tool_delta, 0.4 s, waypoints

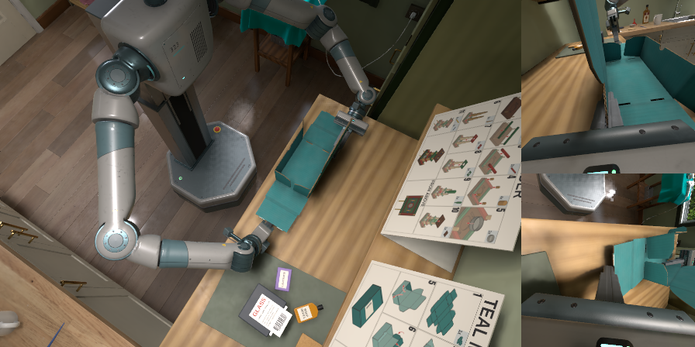R 19 1129 238, 34 77 54, 56 -62 54, 0. L 278 1130 517, -48 40 -78, -85 0 52, 3. Base. Camera 2053, -1 93 36, 100 1 0

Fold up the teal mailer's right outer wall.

R515584519496491478500 L499501506500492500497 B500500500
